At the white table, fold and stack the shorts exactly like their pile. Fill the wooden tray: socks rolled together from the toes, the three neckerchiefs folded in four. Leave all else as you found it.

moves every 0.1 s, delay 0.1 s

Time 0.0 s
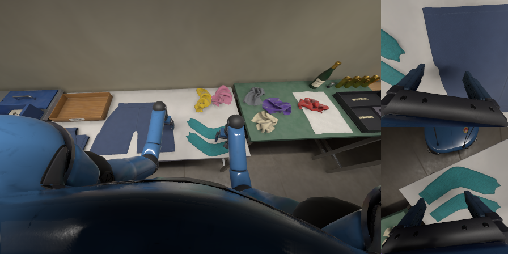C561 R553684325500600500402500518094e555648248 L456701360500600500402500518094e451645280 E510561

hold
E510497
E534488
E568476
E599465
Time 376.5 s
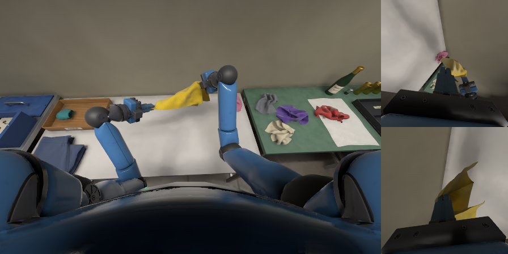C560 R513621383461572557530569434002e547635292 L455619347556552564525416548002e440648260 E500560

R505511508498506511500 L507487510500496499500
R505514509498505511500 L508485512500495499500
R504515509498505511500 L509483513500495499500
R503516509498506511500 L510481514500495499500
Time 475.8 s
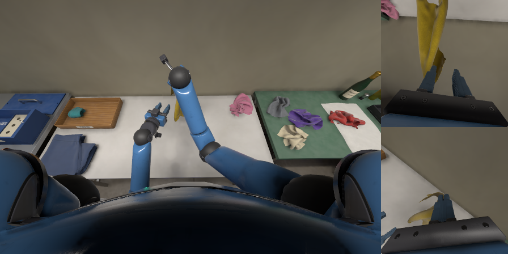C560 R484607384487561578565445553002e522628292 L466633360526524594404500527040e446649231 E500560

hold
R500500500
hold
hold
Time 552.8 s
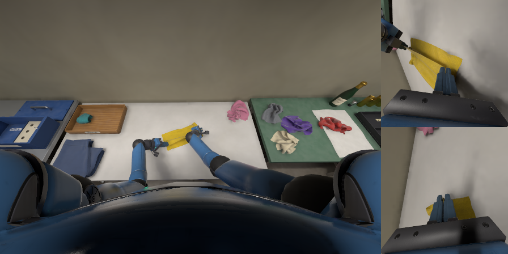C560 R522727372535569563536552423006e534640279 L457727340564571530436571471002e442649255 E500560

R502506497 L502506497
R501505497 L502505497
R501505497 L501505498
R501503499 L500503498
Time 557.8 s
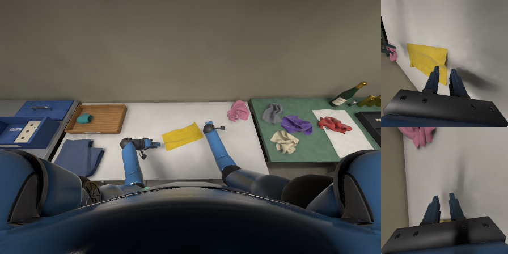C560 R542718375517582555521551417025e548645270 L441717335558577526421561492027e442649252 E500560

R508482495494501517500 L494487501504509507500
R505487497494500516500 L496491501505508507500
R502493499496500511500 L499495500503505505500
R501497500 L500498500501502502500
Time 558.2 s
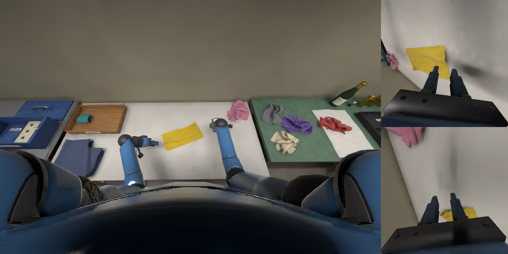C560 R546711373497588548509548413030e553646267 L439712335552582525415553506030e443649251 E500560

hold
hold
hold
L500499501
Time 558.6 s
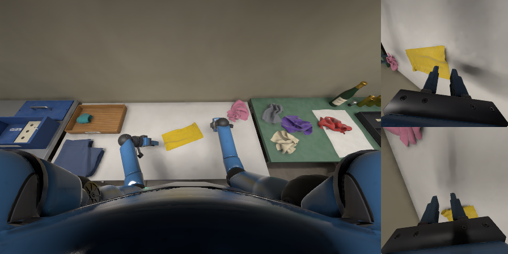C560 R546711373496588547508547412030e553646267 L439711335552582525415552507030e443649250 E500560

Re500504500 Le500504500
Re500508499 L500499500e500508499
Re500511499 Le501511499
Re500513499 Le501513499
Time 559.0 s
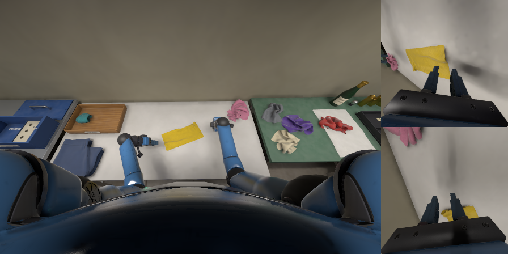C560 R546708373496588547508547412030e553646267 L438708336552582525415552507030e443649250 E500560

R500499499e500516499 Le501515499
Re500518499 Le501517499
R500499500e500519500 Le500519499
Re500520501 Le500520500
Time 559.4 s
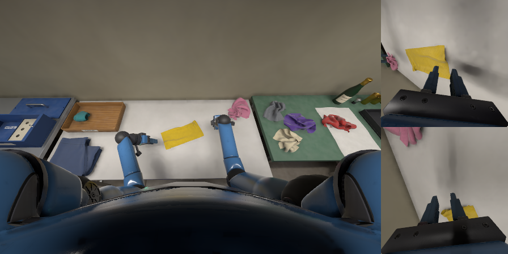C560 R546701373496588547508547412030e553647266 L438701336552582525415552507030e444649250 E500560

Re500520501 Le500520500
Re500520501 Le500520501
Re500520502 Le499520501
Re500520503 Le499520502
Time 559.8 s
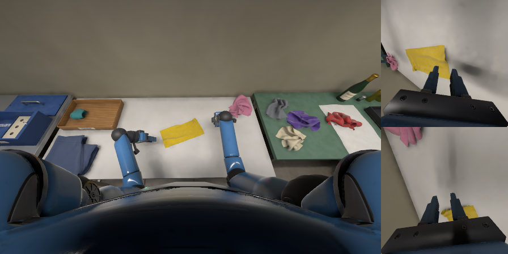C560 R546692373496588547508547412030e553647266 L438692336552582525415552507030e443649249 E500560

Re500519503 Le499520503
R500500500e500518503 Le499519503
Re500515503 Le499516503
R500500500e500512503 L500500500e499513503
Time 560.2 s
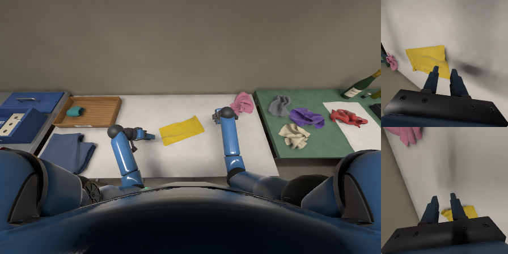C560 R546684373496588547508547412030e553646267 L438684336552582525415552507030e443649250 E500560

Re500510503 Le499510502
L500501500
R500501500e500504502 Le499504501
hold
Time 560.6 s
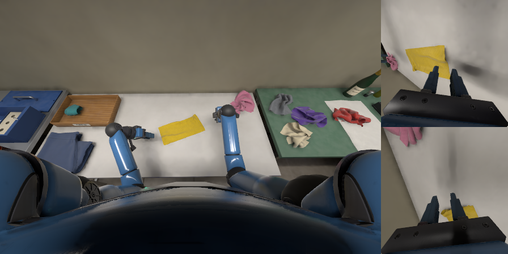C560 R546680373496588547508547412030e553646268 L438681336552582525415552507030e443649251 E500560

R500500500
hold
hold
R499500499499503502500 L501500501501508502500
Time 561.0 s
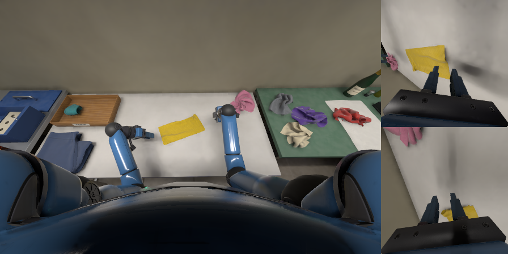C560 R546680373496588547508547412030e553646268 L438681336552582525415552507030e443649251 E500560

R498500498497507503500 L502500502503515504500
R496501497497509504500 L503500504504517505500
R494501495497508504500 L504500506503518505500
R492500493497508504500 L506499508503518505500
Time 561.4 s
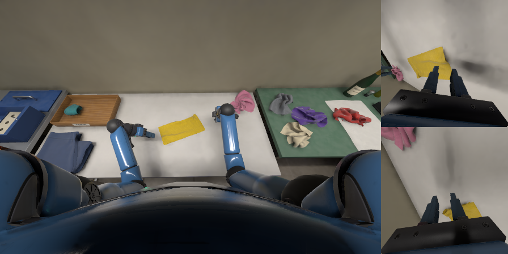C560 R544680372496589545496544411030e553646269 L439681337551584517415546527030e441649255 E500560

R490500492497508504503 L507499510503517504503
R489501491497508504500 L508499511503517504500
R488500490497509504500 L509499512504517505500
R487500489497508504500 L510499514504517505500
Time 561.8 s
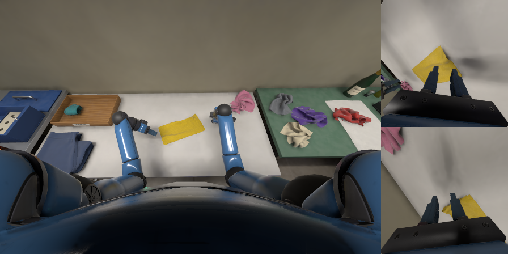C560 R539680368496591541481539410033e551646268 L443680342548587507424537554033e440647264 E500560

R486500489497508504500 L510499514503517505500
R485501489497508504500 L511499514503517505500
R484501489497508504500 L512499515504517504500
R484501489497508504500 L512499515504517504500
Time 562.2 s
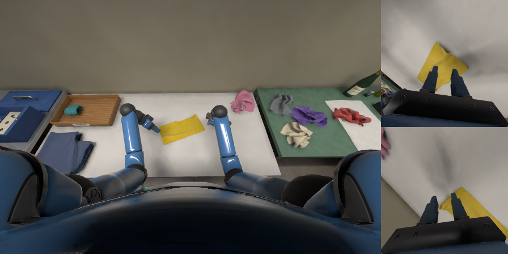C560 R533681363496593537467534412033e550647266 L448680349543590500439529574033e440644273 E500560

R484500489497508504500 L512499515503518505500
R484500489497508505500 L512500514503517505500
R484501490497508505503 L512500514504517505503
R484501491497508504500 L511499513504517504500
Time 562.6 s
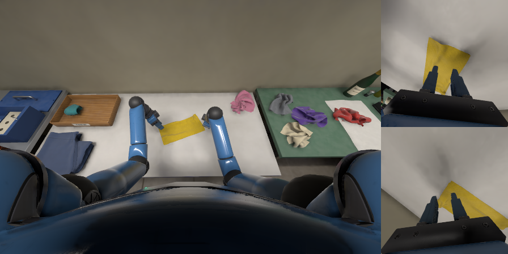C560 R526681359494594534454527415033e549647264 L453680355535593494459521589033e442641281 E500560

R484500492497508504500 L511499512504517504500
R485500493497508504500 L510499511504517505500
R486501493497508504500 L510499510503517505500
R486501494497508503500 L510500509503517503500
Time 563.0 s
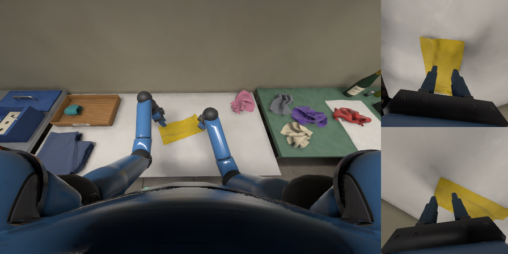C560 R519681355492595530443521421036e547647265 L458680360526596490483515597036e445638287 E500560

R486501496497507502500 L510501508503517501500
R485502496497507502500 L510502508502517500500
R484503496498507502500 L511502509502518500500
R483503496498507502500 L512503508503518500500
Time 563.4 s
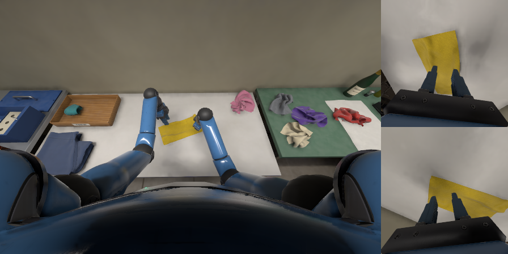C560 R512682354493596527433516427036e545646266 L463681364523597487509511599036e448635292 E500560

R483504496498507502500 L512504508503517500500
R483504496497507501500 L512505508502517500500
R483505496497507501500 L512505508503517500500
R482505496498507502500 L512507507503517500500
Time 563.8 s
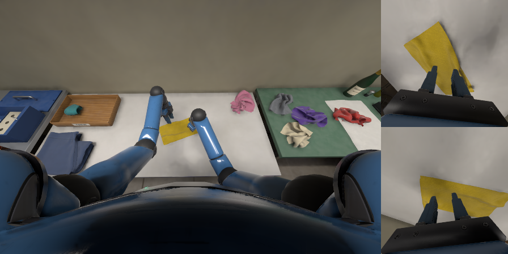C560 R505684352494597524426512434036e542645268 L468683367519597485535507593036e451632297 E500560

R482506497498507502500 L512507507502517500500
R483506497498507502500 L512507507502517500500
R484507497498507502500 L511507507503517500500
R485507497497507502500 L510508506503518500500
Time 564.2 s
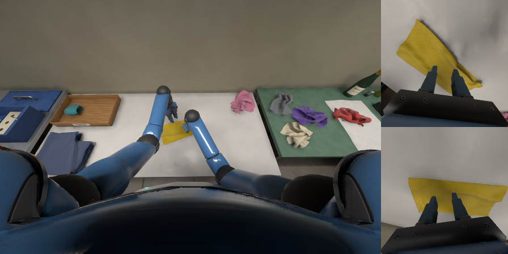C560 R497687351494597522419508443036e539644269 L473687370515598484558505581036e454629301 E500560

R486506497497507502500 L510507506503518500500
R487507497498507501500 L509508505502517500500
R489507498498507501500 L508508504502517500500
R491507499498507502500 L506508503503517500500
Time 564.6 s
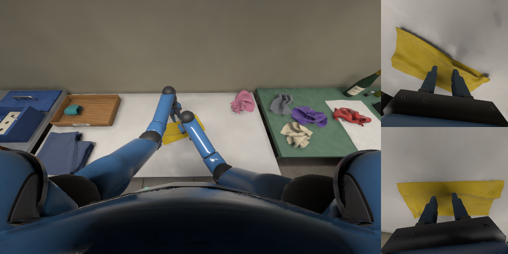C560 R491690350494598519413504452036e537643271 L477690373510598484578502562036e457625304 E500560

R492507498498507502500 L505508503503517500500
R495507498498507502500 L504507502503517500500
R497507499498506502500 L502507501502516500500
R499508500498504501500 L501509500501510500500
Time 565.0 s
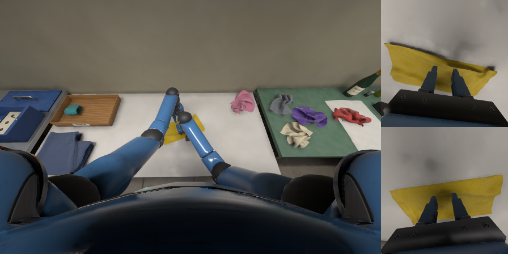C560 R489694349493598517408500461036e536643272 L479694374506599485591500540036e459624305 E500560

R499508500 L500509500
R500509500 L500509500
R500510500 L500510500
R500510499 L500510500
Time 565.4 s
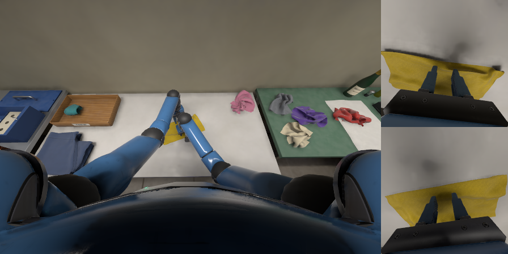C560 R489698349493599516407500462036e536642273 L479698374506599485593500538036e460623306 E500560

R500509499 L500509500
R500507500 L500507500
R500506500 L500505500
R500504500 L500504500
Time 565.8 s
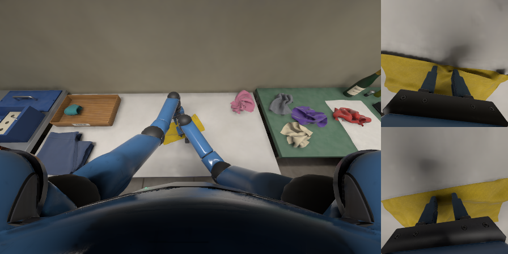C560 R489702349493599516407500462036e536643273 L479701374506599485593500538036e460622307 E500560

R500502500 L500503500
R500502500
L500501500
hold
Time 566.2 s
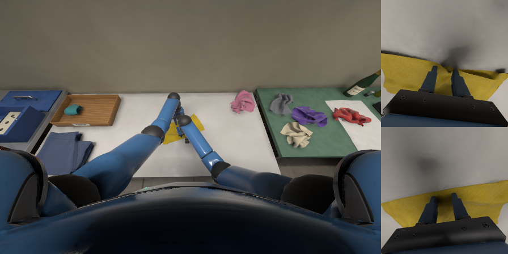C560 R489703349493599516407500462036e536642273 L479703374506599485593500538036e460622308 E500560

R500500500
hold
hold
R500501500
L500501500
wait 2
R500501500500500500495 L500501500500500500495
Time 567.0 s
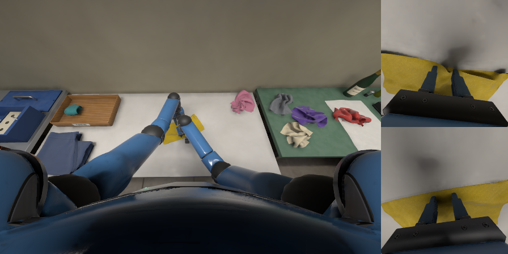C560 R489703349493599516407500462036e536642273 L479703374506599486593500538036e460621308 E500560

hold
hold
hold
hold
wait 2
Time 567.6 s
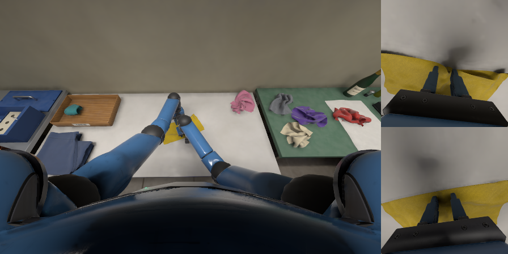C560 R489703349493599516407500462031e536642273 L479703374506599486593500538031e460621308 E500560

hold
R500501500500500500495 L500501499500500500495
hold
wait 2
R500501500500500500496 L499501500500500500496
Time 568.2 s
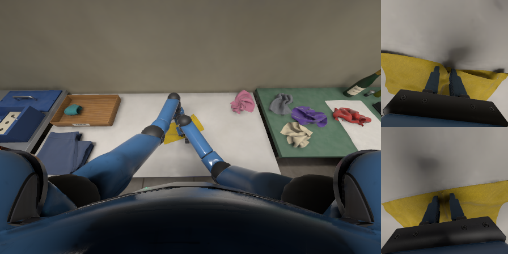C560 R489703349493599516407500462026e535642273 L479703374506599486593500538026e460622308 E500560

hold
hold
R500501500500500500495 L500501500500500500495
hold
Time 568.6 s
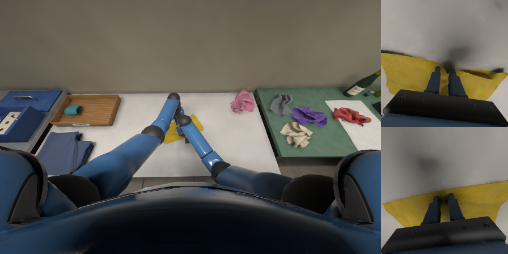C560 R489703350493598516407500462018e535642273 L479703374506599486593500538018e460622307 E500560

R500501500500500500495 L500501500500500500495
hold
R500501500500500500496 L500501500500500500496
hold
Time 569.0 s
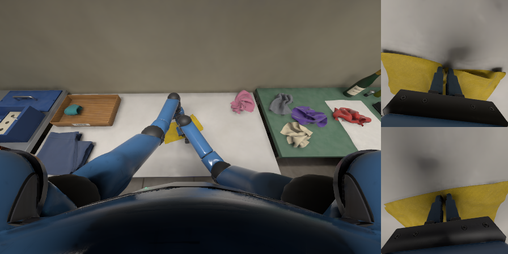C560 R489703350493598516407500462008e535642273 L479703374506599486593500538009e460622307 E500560

R500501500500500500497 L500501500500500500497
hold
L500501500500500500495
hold
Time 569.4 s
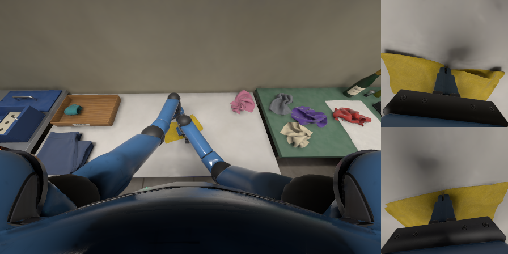C560 R489703350493598516407500462002e536642273 L479703374506599486593500538002e460622307 E500560

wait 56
R500501500500500500506
hold
hold
hold
hold
hold
hold
hold
hold
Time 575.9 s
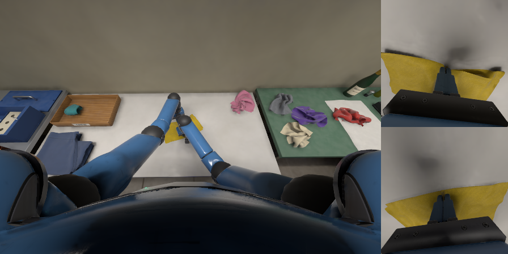C560 R489703349493598516407500462006e535642273 L479703374506599486593500538002e460622307 E500560

hold
R500501500500500500509
hold
hold
hold
